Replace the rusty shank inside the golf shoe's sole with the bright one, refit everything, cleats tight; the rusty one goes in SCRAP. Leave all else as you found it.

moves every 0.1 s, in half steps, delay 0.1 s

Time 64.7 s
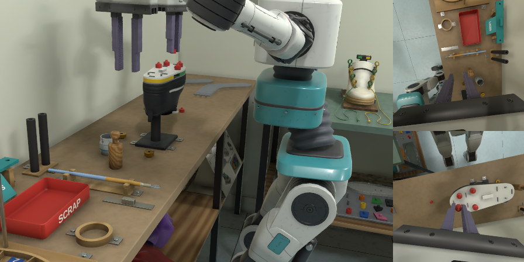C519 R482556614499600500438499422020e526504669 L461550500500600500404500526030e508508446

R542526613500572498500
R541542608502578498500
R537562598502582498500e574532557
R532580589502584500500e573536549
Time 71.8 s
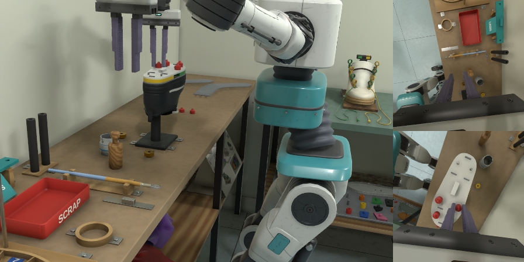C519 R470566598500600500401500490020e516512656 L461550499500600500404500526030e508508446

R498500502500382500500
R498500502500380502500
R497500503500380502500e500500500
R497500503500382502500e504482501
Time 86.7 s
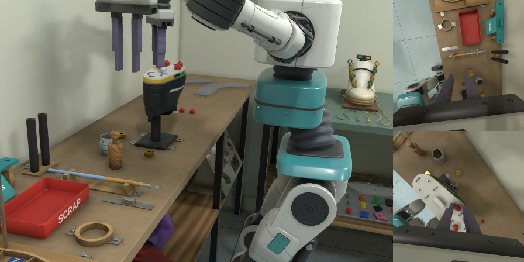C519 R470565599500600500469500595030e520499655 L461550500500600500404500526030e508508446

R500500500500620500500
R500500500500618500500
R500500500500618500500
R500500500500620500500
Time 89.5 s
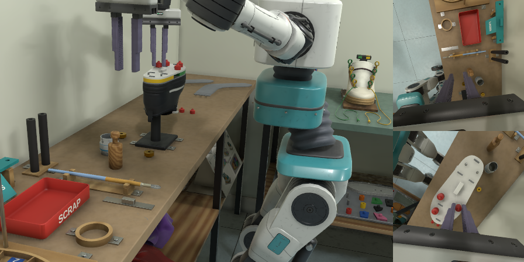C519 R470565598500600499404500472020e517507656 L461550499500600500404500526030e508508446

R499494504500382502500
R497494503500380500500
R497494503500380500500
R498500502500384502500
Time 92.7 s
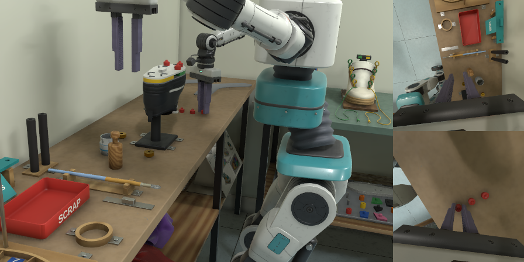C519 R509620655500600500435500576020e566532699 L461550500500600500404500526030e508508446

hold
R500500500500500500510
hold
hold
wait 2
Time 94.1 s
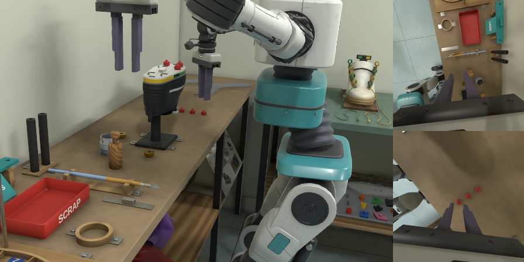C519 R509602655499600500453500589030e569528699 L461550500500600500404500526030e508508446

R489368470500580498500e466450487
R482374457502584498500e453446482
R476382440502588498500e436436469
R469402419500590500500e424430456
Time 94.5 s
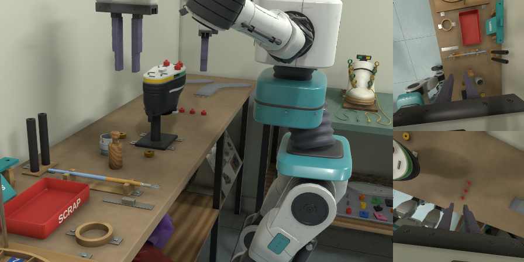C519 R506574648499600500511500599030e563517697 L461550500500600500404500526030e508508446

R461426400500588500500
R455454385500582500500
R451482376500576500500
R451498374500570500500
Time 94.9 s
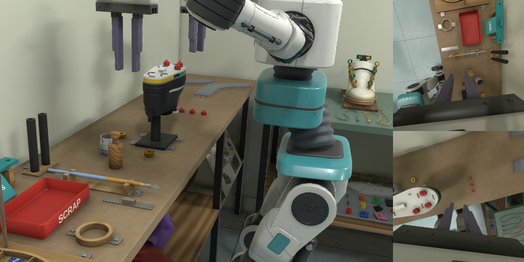C519 R498557628500600501569500573030e545502685 L461550500500600500404500526030e508508446

R451506374498568500500
R456510389498562500500e441472411
R466514415498550502500
R478512450498534502500
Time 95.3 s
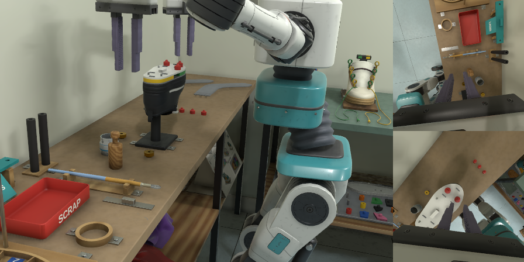C519 R488557601501600501595499530030e528495664 L461551499500600500404500526030e508508446

R490508482
hold
hold
R500500500
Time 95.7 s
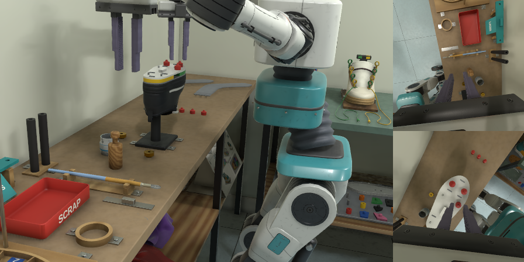C519 R486559594500600500599500516030e525494658 L461550500500600500404500526030e508508446

R500514500
R500540500
R498544500500500500471
R498524500
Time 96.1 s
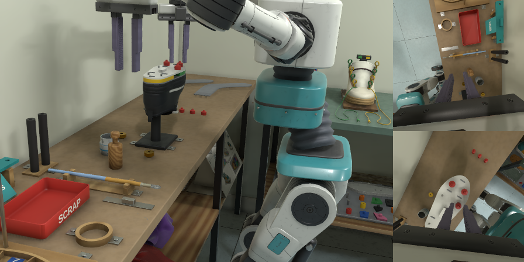C519 R486563594500600500599500516030e524495659 L461550499500600500404500526030e508508446

hold
hold
hold
hold
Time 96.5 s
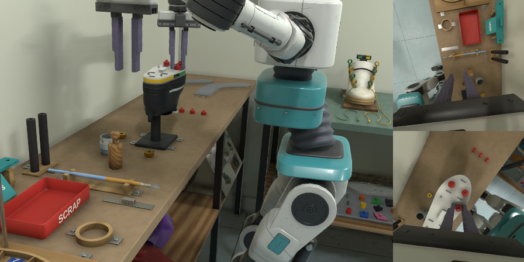C519 R485566594500600500599500516020e523497659 L461550499500600500404500526030e508508446

R500500500500474500500
R500500500500426500500
R500500500500392500500
R500500500500382500500
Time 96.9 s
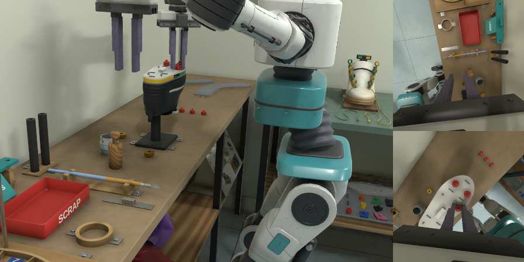C519 R485566594500600500592500540020e523498659 L461550500500600500404500526030e508508446

R500500500500380500500
R500500500500380500500
R502500502500382500500
R502500502500382498500e495516503
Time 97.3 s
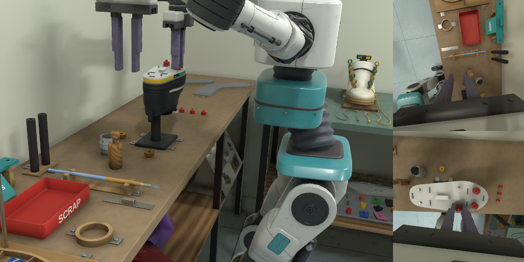C519 R485566594500600500526500597020e521504660 L461550499500600500404500526030e508508446

R502500502500380498500
R502500502500380498500
R501500504500380500500
R501500504500380500500
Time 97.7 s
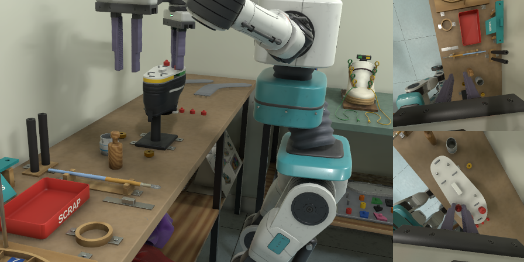C519 R485566594500600500441500581020e519508660 L461550499500600500404500526030e508508446

R501500504500382500500
R501500504502382500500
R499500504502380500500
R499500504502380500500e498506498
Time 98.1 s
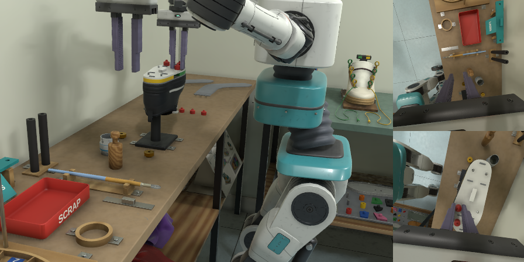C519 R485566594500600500400500504020e518512661 L461550499500600500404500526030e508508446

R499500504502382500500e504486501
R499500504502382500500
R497500505502380500500
R497500505500380500500e500500500
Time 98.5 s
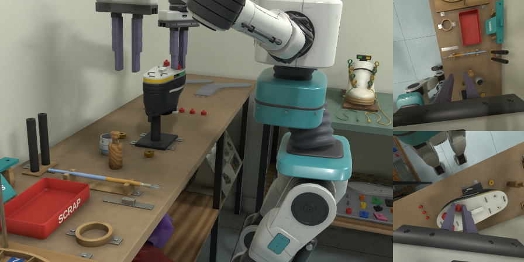C519 R486566594500600500434500425020e518513660 L461550499500600500404500526030e508508446

R497500503500382500500e504484501
R497500503500382502500
R497500503500408502510
R496500501500454500500
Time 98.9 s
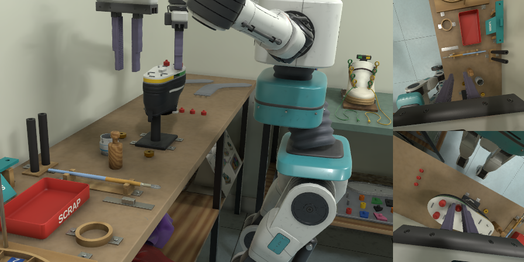C519 R486566594500600500518500402020e518513661 L461550499500600500404500526030e508507446

hold
hold
hold
hold
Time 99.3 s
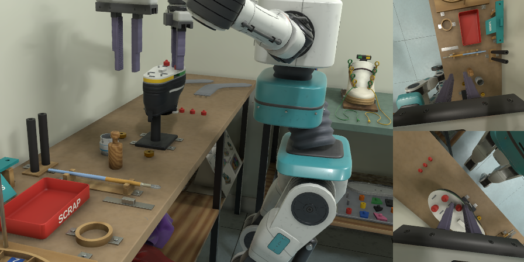C519 R485566594500600500538500407030e518514660 L461550500500600500404500526030e508508446

R500500500500528502500
R500500500500574502500
R500500500500608500500e506480501
R500500500500618500500
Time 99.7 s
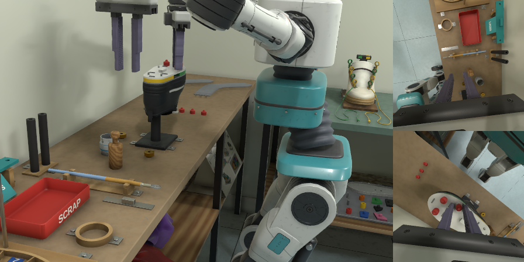C519 R485566594499600500513500401030e518513661 L461550500500600500404500526030e508508446

R500498500500620500500
R500498500500620500500
R500500500500620500500
R500500500500618500500e508476500
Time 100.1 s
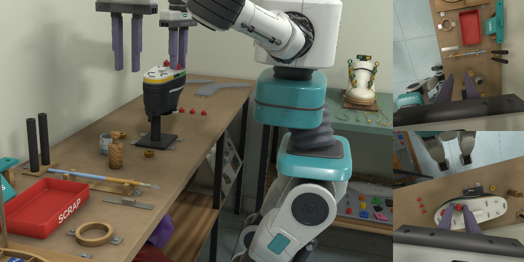C519 R485565594500600501431500428030e519508660 L461550499500600500404500526030e508508446

R500500500498618500500
R500500500498620500500
R500500500500620500500
R500500500500620500500
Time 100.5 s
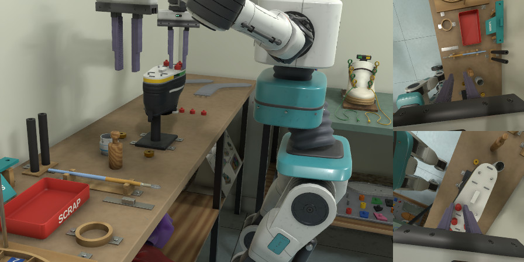C519 R485566594500600500400500509030e521504660 L461550500500600500404500526030e508508446

R500500500500620500500e509472496
R500500502500618500500
R500500500500618500500
R500500500500620500500
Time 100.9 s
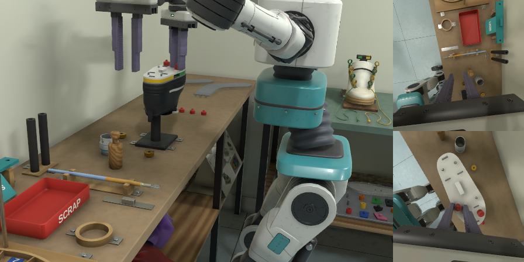C519 R485565595500600500445500584030e523498660 L461550500500600500404500526030e508508446

R500498500500620502500
R500500500500618500500e514468489
R500500500500618500500
R500500500500620500500
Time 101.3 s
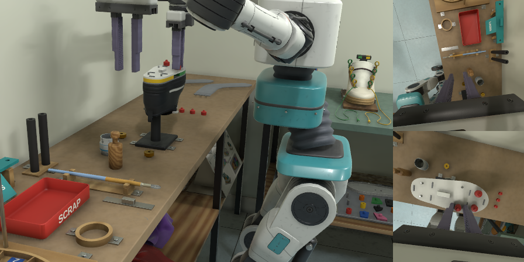C519 R485566595500600500531500595030e525493658 L461550499500600500404500526030e508508446

R500500500500620500500
R500500500500620500500
R500500500500592500500
R500500500500544500500
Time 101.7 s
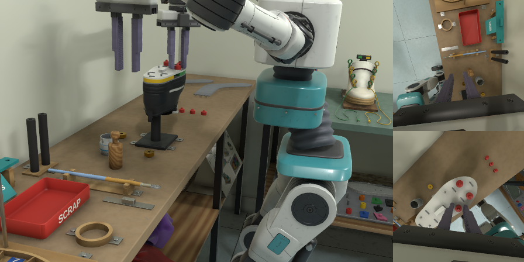C519 R485566594500600500594500534030e528486655 L461550500500600500404500526030e508508446

hold
hold
hold
R500500500500500500471
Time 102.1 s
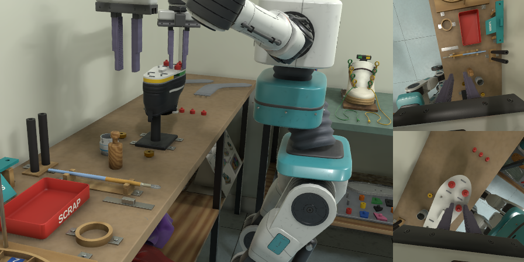C519 R485566594500600500599500516030e529485655 L461550500500600500404500526030e508508446

hold
hold
hold
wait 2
R500500500500472500500
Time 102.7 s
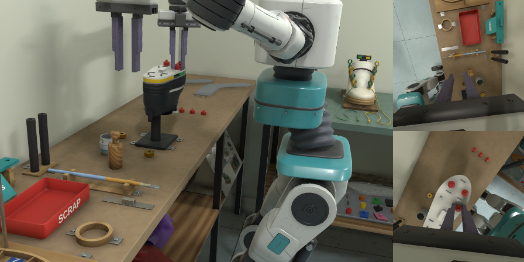C519 R485566594500600500599500515020e529485655 L461550500500600500404500526030e508508446

R500500500500426500500
R500500500500392500500
R500500500500382500500e486526511
R500500500500382500500
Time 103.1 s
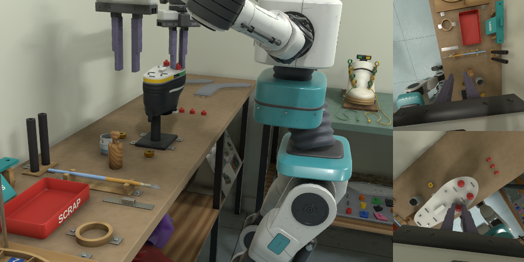C519 R485566594500600500581500559020e527489657 L461550499500600500404500526030e508508446

R500500500500380500500
R502500502500380500500
R502500502500380500500
R502500502500380500500e491524506
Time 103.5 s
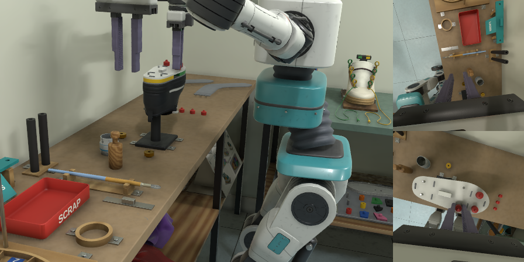C519 R485566594500600500504500600020e524495659 L461550499500600500404500526030e508508446

R503500503500382500500
R501500504502382500500
R501500504502380500500
R501500504502380500500
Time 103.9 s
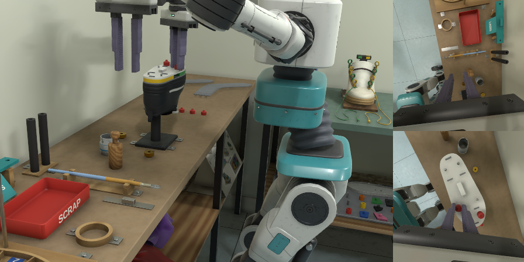C519 R485565594500600500425500566020e522501660 L461551499500600500404500526030e508508446

R501500506502382500500e494516501
R499500506500382500500
R499500506500380500500
R499500504502380500500
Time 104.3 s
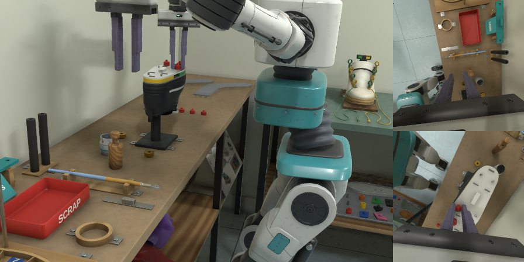C519 R486565594500600499402500482020e520505661 L461550499500600500404500526030e508508446

R497500505502380502500
R497500505500382502500e496512499
R497500505500382502500
R497500503500380502500
